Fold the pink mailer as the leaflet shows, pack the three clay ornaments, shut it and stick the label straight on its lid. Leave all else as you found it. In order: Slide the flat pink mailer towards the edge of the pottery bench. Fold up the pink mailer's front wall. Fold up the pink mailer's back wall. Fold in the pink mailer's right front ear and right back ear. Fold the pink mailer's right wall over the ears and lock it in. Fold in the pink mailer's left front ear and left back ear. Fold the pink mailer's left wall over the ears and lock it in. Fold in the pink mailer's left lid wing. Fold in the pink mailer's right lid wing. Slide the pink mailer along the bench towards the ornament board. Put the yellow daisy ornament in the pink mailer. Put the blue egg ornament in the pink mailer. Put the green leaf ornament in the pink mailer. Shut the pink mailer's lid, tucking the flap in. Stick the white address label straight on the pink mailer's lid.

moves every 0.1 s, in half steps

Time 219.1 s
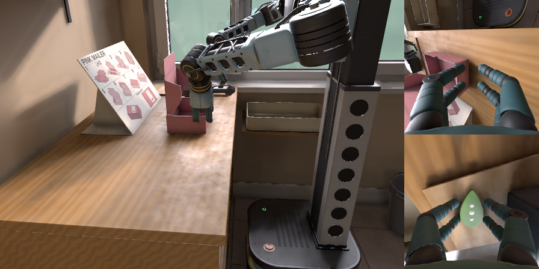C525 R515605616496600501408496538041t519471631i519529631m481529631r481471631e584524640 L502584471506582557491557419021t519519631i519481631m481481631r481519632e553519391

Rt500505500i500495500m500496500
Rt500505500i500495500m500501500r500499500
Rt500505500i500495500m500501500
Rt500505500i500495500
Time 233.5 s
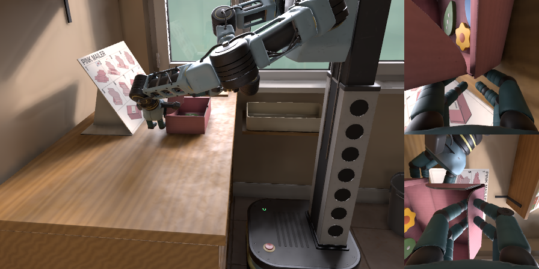C525 R485570510401501511499400501000t519494631i519510631m481510630r481494631e523526564 L462601506508570570492571430014t519515631i519485631m481485631r481515631e519538429

R504494501500500492500t500502499i500496499m500497499r500503499
R514478499498502480500t500498500i500502500m500502500r500499500
R522464500498502466500t500497500i500504500m500504500r500497500
R527450501494502448500t500492500i500506500m500507500r500492500e490460547 Lt499500500
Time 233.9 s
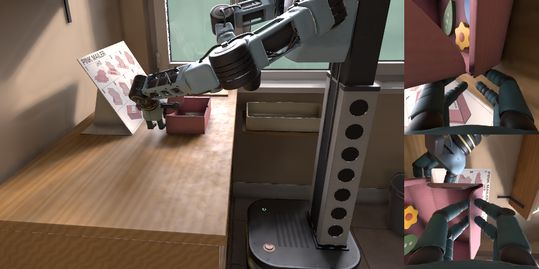C525 R487568510401509511492400501005t519492631i519513632m481513631r481493631e522524566 L462602506508570570492571430014t519515631i519485631m481485631r481515631e519538429

R527442503492502434500t500480500i500518499m500520500r500480500e491454561
R521436504490502427500i500520498m500522499
R511432504489500423500t500488500i500518498m500515500
R499430504489500423500i500505499m500502500
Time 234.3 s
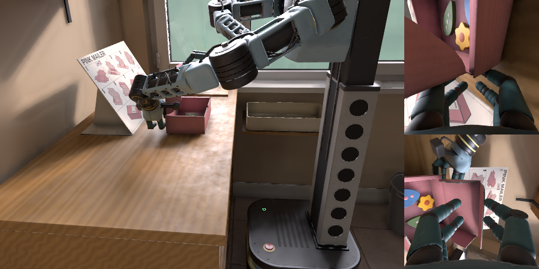C525 R490560510411544511457410506042t519473631i519532631m481533631r481475631e521518576 L462602506508570571492571430014t518515631i519485631m481485631r481515631e519538429

R487430505489500423500i500497501m500495501
R474434505489500423500i500494501m500494500
R462440505489500423500r500499500
R449454508489500421500i500497500
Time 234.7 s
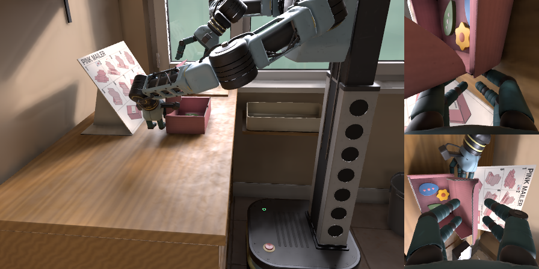C525 R487551511437577509424436510040t519473631i519529631m481528631r481473631e521515582 L462602506508570570492571430014t518515631i519485631m481485631r481515631e519538429

R437468510487500421500
R429490511487502421500
R425510512488502425500
R425526512489502433500
